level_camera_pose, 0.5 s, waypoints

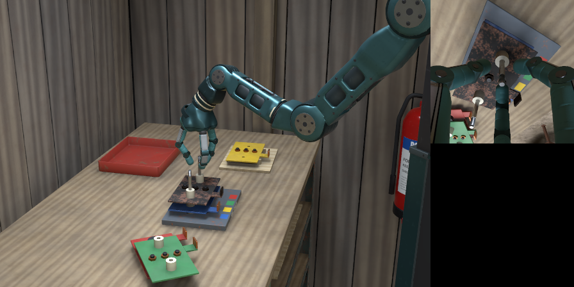R -45 586 1482, 0 100 0, 97 0 -24, 32, tips 0 -25 153, 21 12 152, -21 12 152. Base. Camera 1555, 0 34 94, 100 0 0
R489646621500600500597500476032t500500500i500500500m500500500 B500500500

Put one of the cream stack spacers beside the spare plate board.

R489656620500600500597500476032t500499500
